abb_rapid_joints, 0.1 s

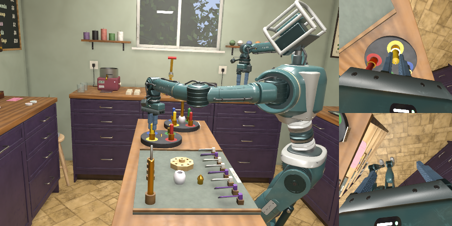R joints -22 128 34 113 -55 83 -141, 382 -291 1139, 0 0 -100, 0 -100 0, 110. L joints 85 48 -85 69 86 -91 107, 560 356 970, 0 1 -100, 100 -7 0, 16. Torso joints 419. Base. Camera -249 1377 1368, 56 -80 -24, -81 -58 4
T_ROB_R: MoveAbsJ [-21.6,128.3,33.9,112.7,-54.9,82.6,-141.2], vmax, fine, tool0;
T_ROB_R: g_MoveTo 110.0;
T_ROB_L: MoveAbsJ [85.2,47.5,-84.7,68.9,85.9,-90.5,107.2], vmax, fine, tool0;
T_ROB_L: g_MoveTo 16.5;
Set_torso [418.7];
Set_base [0.0,0.0,0.0];

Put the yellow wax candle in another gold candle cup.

T_ROB_R: MoveAbsJ [-21.7,128.4,34.0,112.6,-54.9,82.6,-141.2], vmax, fine, tool0;
T_ROB_L: MoveAbsJ [85.0,47.5,-84.7,68.8,85.8,-90.3,107.1], vmax, fine, tool0;
T_ROB_L: g_MoveTo 0.0;
